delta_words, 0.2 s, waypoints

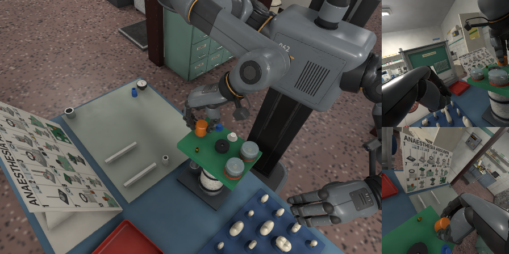R 59 477 397, 5 100 -2, -92 6 39, 24, tips 16 22 124, 25 62 125, 6 63 124, -14 43 56. L 261 487 201, -55 82 15, 77 44 46, 0, tips 15 -38 123, 24 -49 124, 6 -50 124, -13 -51 121. Base. Camera 723, 6 77 63, 100 -7 0

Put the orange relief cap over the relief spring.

R left 1 down 3 tipaway 0 close 15t501508499i500497500m500499500r500500500 L right 0t500497500i500497500m500500499r499499500 B500500500
